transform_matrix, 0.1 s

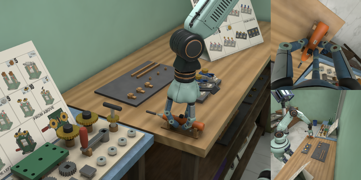R 321 344 36, 0 1 -100, 0 100 1, 26, tips 0 -33 146, 11 7 147, -14 8 147. Base. Camera -14 1125 584, 48 -75 -46, -85 -53 -2
matrix: -1.000 0.004 0.005 0.321 0.004 1.000 0.005 0.344 -0.005 0.005 -1.000 0.036; gripper: 0.026; thumb: 0.000 -0.033 0.146; index: 0.011 0.007 0.147; middle: -0.014 0.008 0.147
base: 0.000 0.000 0.000

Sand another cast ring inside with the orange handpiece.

gripper: 0.021; index: 0.011 0.006 0.146; middle: -0.009 0.005 0.147
